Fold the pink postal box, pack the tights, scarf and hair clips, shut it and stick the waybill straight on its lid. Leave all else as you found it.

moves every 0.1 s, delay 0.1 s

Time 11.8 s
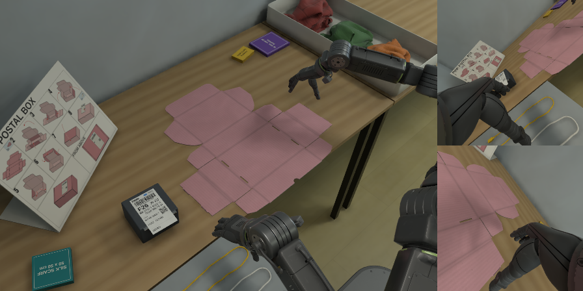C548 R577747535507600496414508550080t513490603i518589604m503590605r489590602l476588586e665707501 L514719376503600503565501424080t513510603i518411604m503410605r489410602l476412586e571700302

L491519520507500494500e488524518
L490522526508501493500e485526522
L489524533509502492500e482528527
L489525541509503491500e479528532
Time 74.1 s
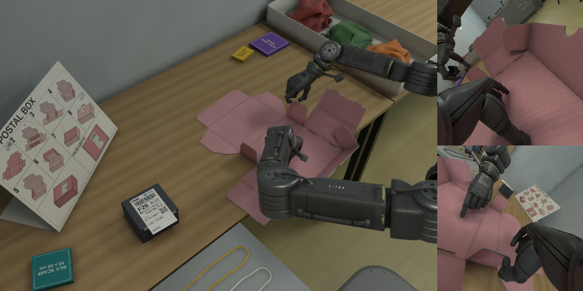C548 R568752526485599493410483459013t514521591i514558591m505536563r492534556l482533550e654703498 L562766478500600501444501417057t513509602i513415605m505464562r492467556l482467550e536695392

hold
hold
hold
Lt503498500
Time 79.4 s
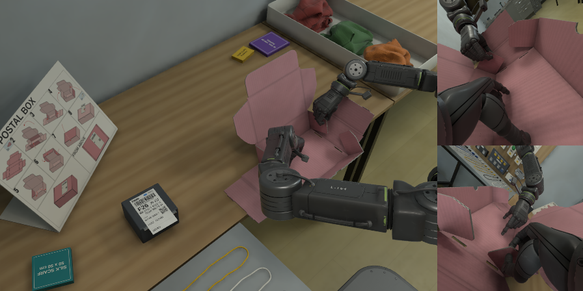C548 R588755505486598490422483439000t513528590i516540591m506539551r491536547l482535542e680711502 L563766478501600501443501418055t514508602i513416605m505464562r492467556l482467550e536696392

hold
R499510501
hold
Li499509501
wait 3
Li500509502
hold
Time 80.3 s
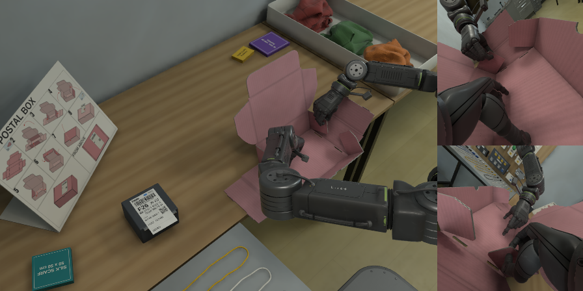C548 R588755505486598490422483439000t513528590i516540591m506539551r491536547l482535542e680711502 L563766478500600501444501417055t515508602i512416605m505464562r492467556l482467550e536696392

hold
hold
Li500509502
hold
hold
hold
hold
Li500508501
hold
hold
hold
Li500509502
Li501509502
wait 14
Li500509502
hold
hold
hold
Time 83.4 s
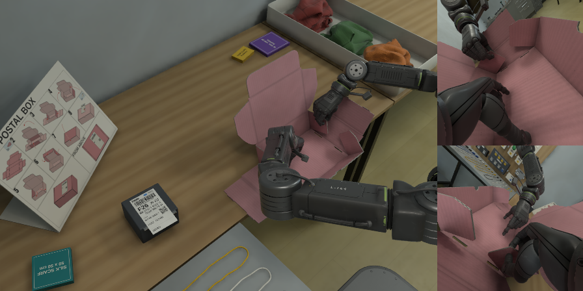C548 R588755505486598490422483439000t513528590i516540591m506539551r491536547l482535542e680711502 L563766478500600501444501417055t515508602i513416605m505464562r492467556l482467550e536695392

hold
hold
hold
Lt500499500
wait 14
Li500508502
hold
hold
Li500507501
hold
Li500506501
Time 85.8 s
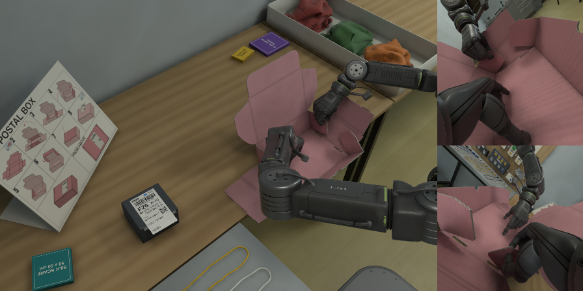C548 R588755505486598490422483439000t513528590i516540591m506539551r491536547l482535542e680711502 L563766478500600501444501417055t515508602i513416605m505464562r492467556l482467550e536695392

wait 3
R502505499499502499500
R504501497499504499500
R506502495499504499500
R507505493 Li500507501
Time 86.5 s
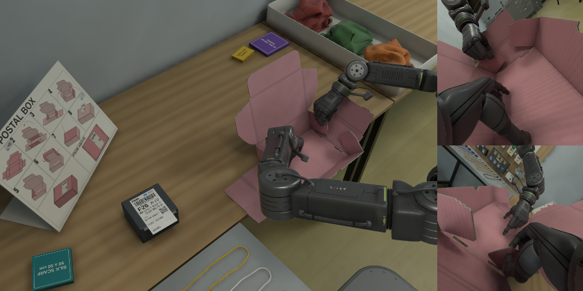C548 R589755504486599491421483441000t512529590i516540592m506539552r491536547l482535542e682711502 L563766478501600501444501417055t516508602i514416605m505464562r492467556l482467550e536695392

R507507491
R507509491
R506509492t505515492 Lt498499501
R505509494 Li499508502
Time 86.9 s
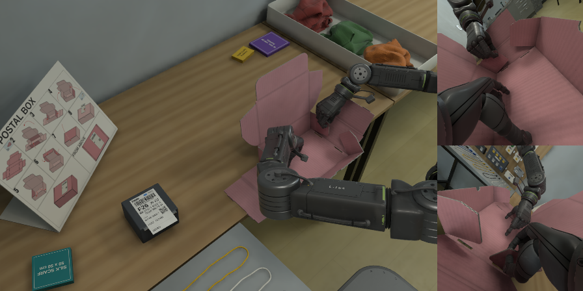C548 R591756502486599491420483442000t511529591i516539592m506539551r491536547l482535542e685712502 L563766478501600501444501417055t516508602i514416605m505464562r492467556l482467550e536695392

R503508496
hold
Li499508501
Lt498499500
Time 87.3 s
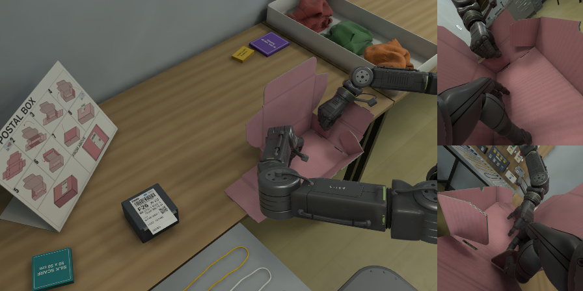C548 R592757501486599491420483442000t510529591i516539592m506539551r491536546l482535542e686712502 L563766478501600501444501417055t515508603i513417606m505464562r492467556l482467550e536695392

hold
Rt508515491i503489490
R500504499
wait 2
Li499508502
hold
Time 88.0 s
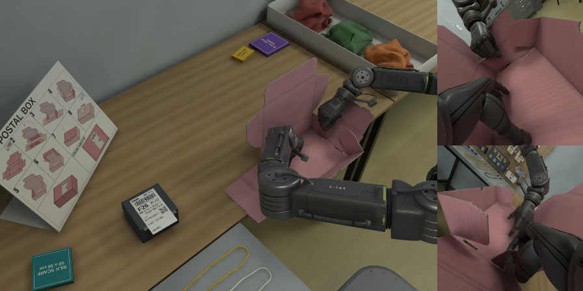C548 R592757501486599491420483442000t511528591i516539592m506539551r491536546l482535542e686712502 L563766478501600501444501417055t515508603i513417605m505464562r492467556l482467550e536695392

hold
Li499508501
Li499507501
hold
hold
Li499507501
Lt498498500
hold
hold
Rt508516491i503489491
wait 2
Li499508501
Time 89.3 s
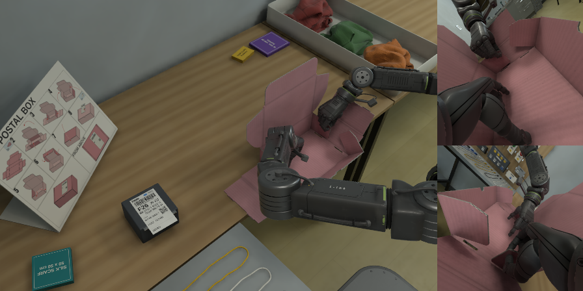C548 R592757501486599491420483442000t512529591i516539592m506539551r491536546l482535542e686712501 L563766478501600501444501417055t515508602i513416605m505464562r492467556l482467550e536695392

Li499509501
Lt497499500
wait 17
Li499508502
hold
hold
Rt508516490i503490491 Lt497498500
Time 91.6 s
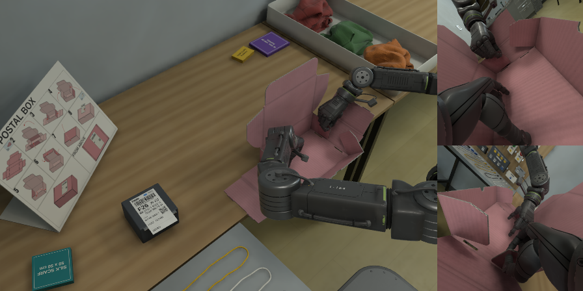C548 R592757501486599491420483442000t513529591i516540592m506539552r491536546l482535542e686712501 L563766478501600501444501417055t515508602i513416605m505464562r492467556l482467550e536695392

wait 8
Lt496498500
hold
hold
hold
hold
hold
Li500509502
hold
hold
Li500508501
hold
Li499507501
